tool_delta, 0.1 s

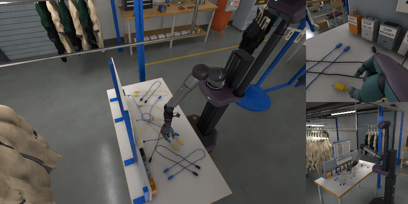R 152 1014 500, 44 79 -43, -69 0 -72, 12, tips 15 28 124, 15 66 126, 7 44 74, -10 40 66, -21 39 59. Base. Camera 1087, 1 76 65, 100 -1 0

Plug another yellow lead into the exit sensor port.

R502500505501500499499t500500500i500500499m500499500r500500500l500500500 B500500500
